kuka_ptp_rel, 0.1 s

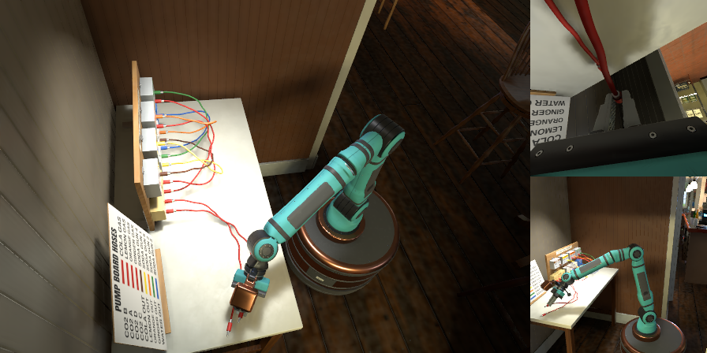R joints -23 8 105 48 32 -66, 754 397 92, 42 62 -67, -82 57 1, 13. Camera 907 649 1229, -28 -52 -81, -94 31 12

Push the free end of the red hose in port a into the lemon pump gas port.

PTP_REL {A1 1.10, A2 -1.24, A3 0.20, A4 -2.04, A5 -0.17, A6 3.14}
GRIP(0.3)
